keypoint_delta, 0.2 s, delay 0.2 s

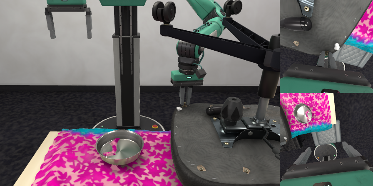R -227 118 740, 0 100 0, -100 0 1, 110. L 174 374 764, 1 100 0, -99 1 -11, 12. Camera 465, 0 41 91, 100 0 0

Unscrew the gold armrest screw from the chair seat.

R500500500500500500500500500 L500499500511500485488500515
